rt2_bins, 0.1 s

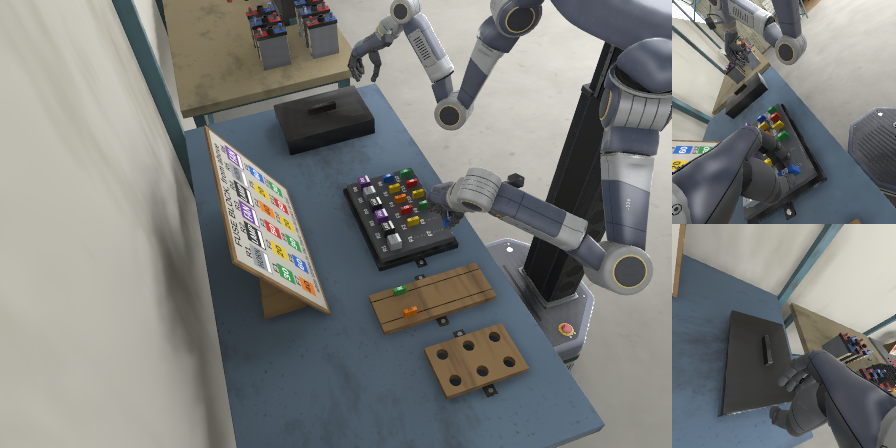R 383 -450 167, 0 1 -100, 83 -56 0, 30, tips 15 25 124, 21 69 125, 4 69 125, -12 70 122, -28 72 109. L 374 109 113, 0 0 -100, 0 100 0, 4, tips 15 -37 124, 24 -55 125, 7 -56 125, -10 -42 56, -22 -42 51. Base. Camera 785 795 993, -13 -65 -75, -95 29 -8

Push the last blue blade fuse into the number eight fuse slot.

0 128 128 128 128 128 128 174 128 128 128 128 128 128 128 128 128 128 128 128 128 128 128 130 112 123 128 128 128 255 128 128 128 128 128 128 128 128 128 128 128 128 128 128 128 128 128 128
